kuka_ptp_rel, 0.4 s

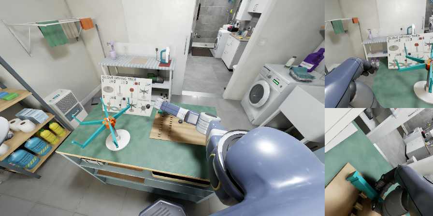R joints 38 59 -81 55 17 -71 63, 627 -387 887, -11 -22 -97, 78 -63 5, 11, tips 15 33 124, 24 59 126, 6 59 126, -10 40 66, -21 39 60. L joints 5 106 108 83 -56 -112 -87, 515 350 1169, 15 -58 -80, -92 21 -32, 96, tips 15 12 123, 21 -106 124, 4 -106 125, -13 -107 122, -28 -104 102. Torso joints 666. Base. Camera 106 -41 1532, 63 -36 -69, -50 -87 0

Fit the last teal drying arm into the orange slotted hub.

R: GRIP(0.0)
R: SET_thumb({thumb_x 0.1, thumb_y 5.2, thumb_z -1.6})
R: SET_index({index_x 0.0, index_y -4.3, index_z -1.1})
R: SET_middle({middle_x 0.1, middle_y -3.1, middle_z -1.1})
R: SET_ring({ring_x 0.0, ring_y -0.1, ring_z -1.1})
